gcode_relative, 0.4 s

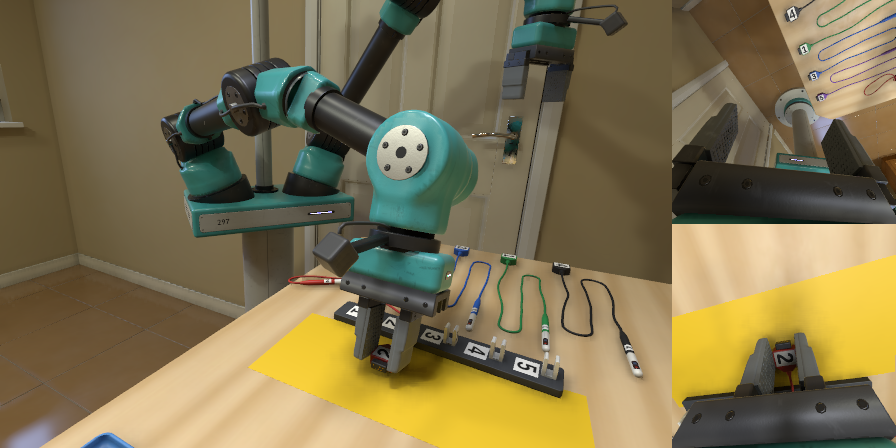R 878 -124 845, 15 -24 -96, -85 -53 0, 25. L 677 295 1112, 0 0 -100, 0 -100 0, 94. Camera 1142 -310 1066, -86 42 -28, 43 90 3

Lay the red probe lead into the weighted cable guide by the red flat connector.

T1 G91 G1 X3.3 Y-5.8 Z-3.7 A0.0 B0.0 C0.0 S0.9
T2 G91 G1 X0.0 Y-0.1 Z0.0
